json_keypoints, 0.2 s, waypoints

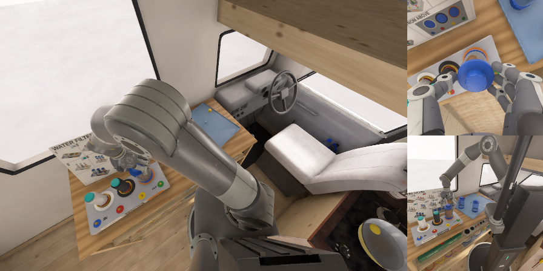R 277 502 195, 0 0 -100, 4 -100 0, 81, tips 0 -52 176, 30 43 178, 0 52 178, -30 42 178. Base. Camera 10 154 897, 55 -2 -84, -5 -100 0
{"arm": {"points": [277.6, 502.6, 315.4, 275.4, 553.0, 195.3, 279.3, 452.0, 195.4], "thumb": [0.0, -52.2, 176.1], "index": [30.3, 43.5, 178.4], "middle": [0.0, 52.2, 178.1], "ring": [-30.3, 41.6, 178.1]}, "base": [0.0, 0.0, 0.000]}

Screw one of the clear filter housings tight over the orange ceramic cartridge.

{"arm": {"points": [278.4, 503.3, 314.9, 260.7, 554.7, 194.8, 295.8, 451.4, 195.0], "thumb": [0.0, -57.2, 176.2], "index": [30.3, 51.4, 178.4], "middle": [0.0, 58.2, 178.2], "ring": [-30.3, 50.1, 178.1]}, "base": [0.1, 0.0, 0.000]}
